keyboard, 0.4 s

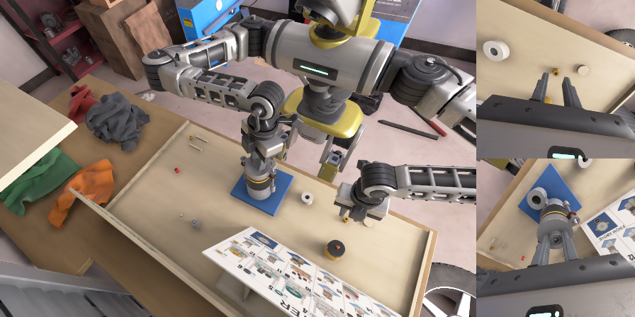R -7 551 346, -12 99 -7, 49 0 -87, 24. L 240 681 235, 0 100 0, 90 0 -43, 28. Base. Camera 1586, -9 83 54, 99 11 0

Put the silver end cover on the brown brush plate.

R> w1 z15 L> f16 q3
